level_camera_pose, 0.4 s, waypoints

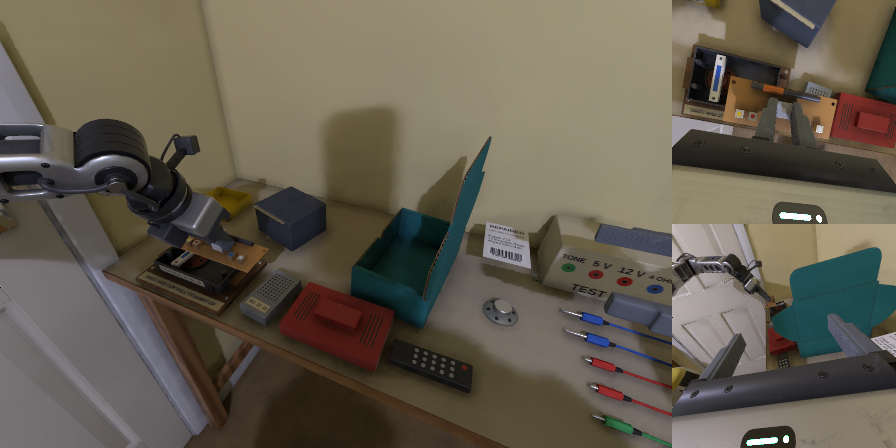R 279 216 226, -86 9 51, 51 2 86, 110. L -188 317 391, 19 88 44, 91 0 -41, 19. Base. Head 26 36. Camera 445, 0 59 81, 100 0 0
R570554307414509551551502586110 L453579348519588544591500459019 B500500500 E500500

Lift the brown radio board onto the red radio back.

L490584336519588543591500460000
